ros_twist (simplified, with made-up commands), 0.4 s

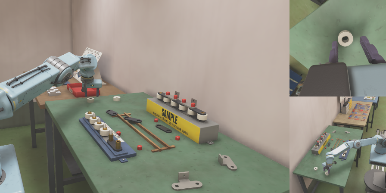R 584 567 44, 7 28 -96, 96 -27 -1, 51. Base. Camera 133 -800 454, 50 82 -28, 86 -50 5

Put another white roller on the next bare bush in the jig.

twist: {linear: {x: -0.002, y: 0.003, z: -0.020}, angular: {x: 0.00, y: 0.00, z: 0.00}}
gripper: {position: 0.051}
cmd_vel: {linear: {x: 0.000, y: 0.000}, angular: {z: 0.000}}
